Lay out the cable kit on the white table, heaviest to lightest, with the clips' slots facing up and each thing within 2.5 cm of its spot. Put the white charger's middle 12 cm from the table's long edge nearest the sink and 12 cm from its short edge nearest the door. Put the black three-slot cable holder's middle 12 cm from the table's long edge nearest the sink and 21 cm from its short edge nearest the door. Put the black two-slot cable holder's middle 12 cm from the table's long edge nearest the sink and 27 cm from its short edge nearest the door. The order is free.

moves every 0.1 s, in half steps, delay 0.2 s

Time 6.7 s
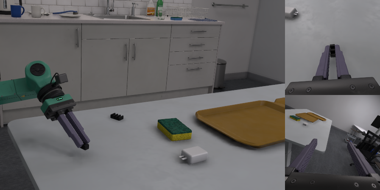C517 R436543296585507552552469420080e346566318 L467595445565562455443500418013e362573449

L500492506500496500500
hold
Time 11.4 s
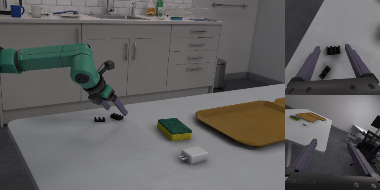C517 R437543296585507552552469420080e346566317 L483599514540571557582500443066e386555485

L503520505e508498499
L502518504e506496502
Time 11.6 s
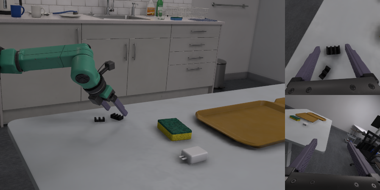C517 R436543296585507552552469420080e346566317 L483601515539572557582500443066e387555485

L500512503e504496501
L500506500500500500500
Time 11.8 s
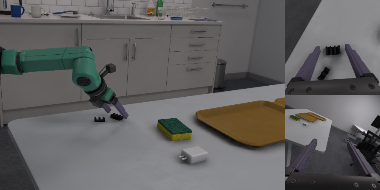C517 R437543296585507552552469420080e346566318 L484603515539572557582500443066e388554485

hold
hold
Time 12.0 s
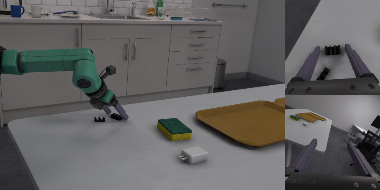C517 R437542296585507552552469420080e346566318 L484604515539572557582500443066e388554485

L498498499500500500460
L498498499500500500460
L500498500500500500460
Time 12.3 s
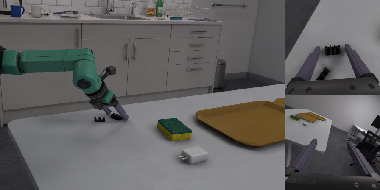C517 R437543296585507552552469420080e346566318 L484604515539572557582500443066e388554485

L499498502500500500460
L497498500500500500490
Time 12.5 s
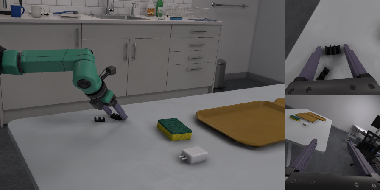C517 R437543296585507552552469420080e346566318 L484604515539572557582500443039e388554485

L498498499500500500490
L498492499500500500490
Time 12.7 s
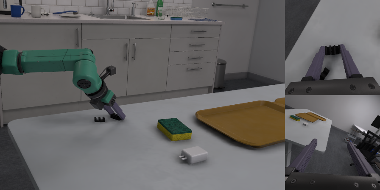C517 R437543296585507552552469420080e346566318 L484604515539572557582500443039e388554485

L497478497e499478517
L493464496500502500500e493458530
